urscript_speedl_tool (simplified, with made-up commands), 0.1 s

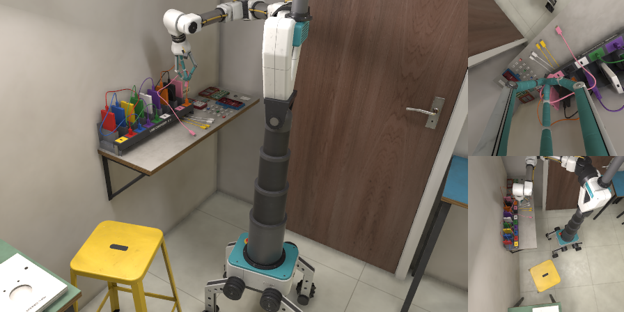R -189 660 1762, 12 95 30, -98 7 18, 0, tips 0 -4 201, 3 4 201, -5 5 201. Base. Camera 1737, 2 52 85, 100 -4 0

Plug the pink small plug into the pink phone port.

speedl(in_tool([-0.205, 0.028, 0.046, 0.06, -0.15, 0.07]), a=5)
rq_move(241)
set_thumb([0.000, 0.000, 0.000])
set_index([0.010, 0.000, 0.010])
set_middle([0.000, 0.000, 0.000])
set_base([0.000, 0.000, 0.00])
